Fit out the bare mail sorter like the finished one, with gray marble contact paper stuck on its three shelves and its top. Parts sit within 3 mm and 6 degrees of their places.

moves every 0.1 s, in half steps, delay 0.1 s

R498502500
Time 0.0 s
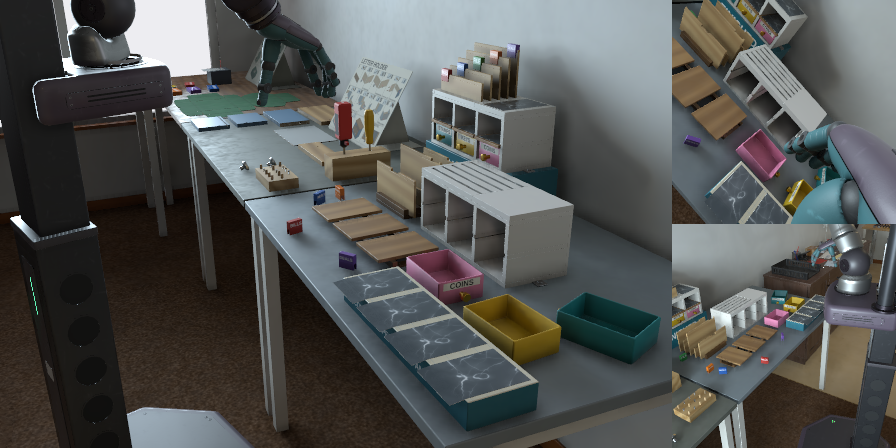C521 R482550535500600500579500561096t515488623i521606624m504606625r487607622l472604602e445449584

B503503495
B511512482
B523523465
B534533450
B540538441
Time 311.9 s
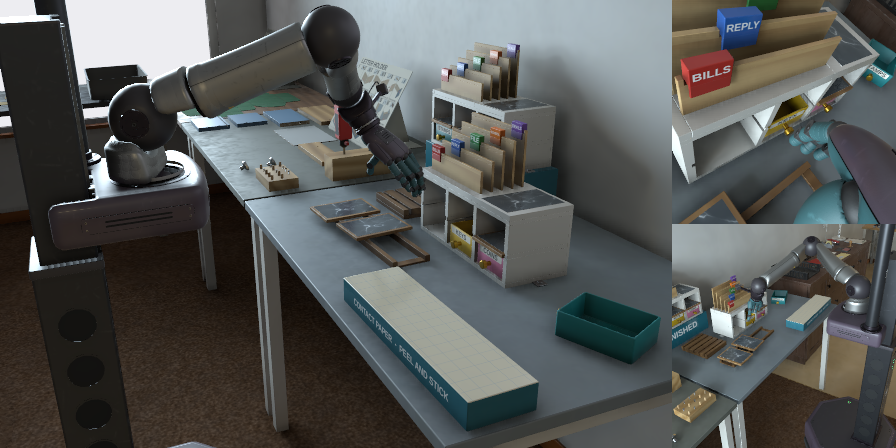C521 R531618625506597525577511437096t515479618i521615619m504616620r487616616l472613596e498531544

R464544558481542491500
R463554552483542490500
R467566544485542489500
R473570533488538492500
R481568521492532497500
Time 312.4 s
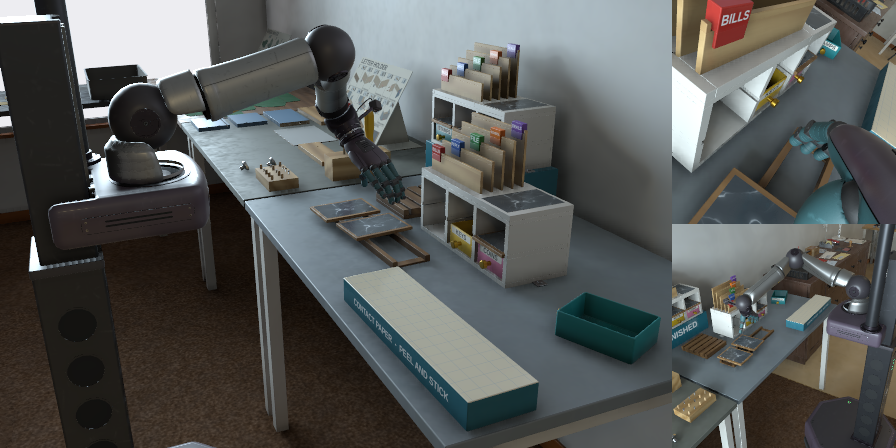C521 R525629636518598509554497416096t515479618i521615619m504616620r487616616l472613596e497541572

R489552509496522500500
R494530502498512501500
hold
R498504496
hold
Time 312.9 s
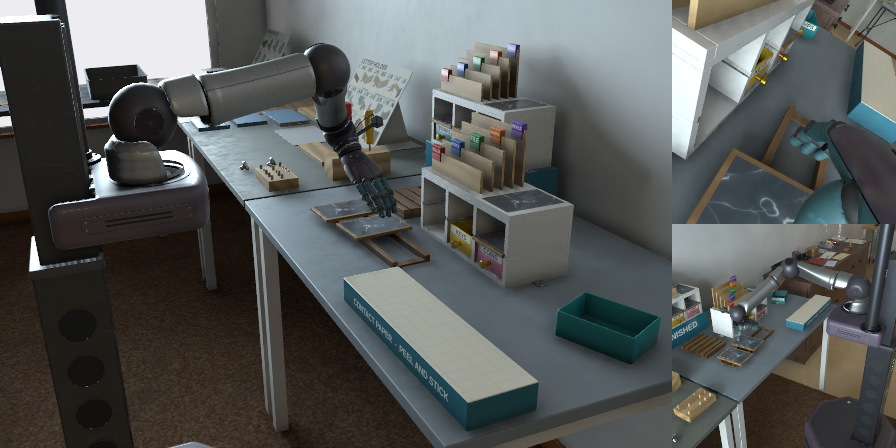C521 R523637638520598503543494410096t515479618i521615619m504616620r487616616l472613596e494550582

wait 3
R501500497
hold
hold
R497520497
R493538494
R491554493
R491556495502500499500
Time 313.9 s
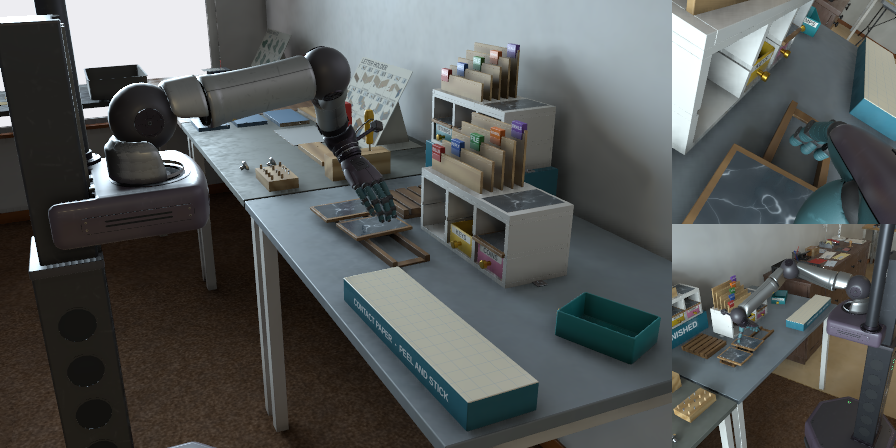C521 R523641637519598503543494410096t515479618i521615619m504616620r487616616l472613596e494552582

R494554496
R497548497
R498534496
hold
hold
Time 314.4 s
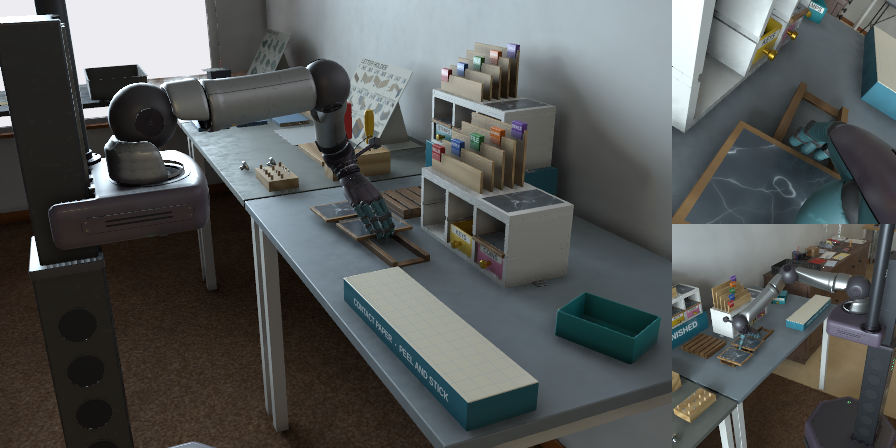C521 R522651637520598504543495410096t515479618i521615619m504616620r487616616l472613596e494558584

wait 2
Rt500503502i501496502m500495502r500494502
Rt500509504i501494502m499494501r499494502
Rt500506503i501494502m499494501r498494502
Rt501506503i501494502m499494501r499494502
Rt500505502i501494502m500494501r499494502
